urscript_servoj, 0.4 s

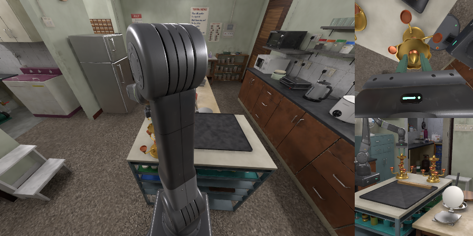R joints -35 16 95 0 69 -91, 415 169 233, 0 0 -100, -81 -58 0, 33. Torso joints 505. Base. Camera -83 7 679, 79 6 -61, 7 -100 0
servoj([-0.6103, 0.2763, 1.6624, 0.0014, 1.2033, -1.5810])
rq_move(179)
set_torso([0.505])
set_base([0.000, 0.000, 0.0000])

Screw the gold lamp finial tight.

servoj([-0.6112, 0.2783, 1.6610, -0.0010, 1.2054, -2.5344])
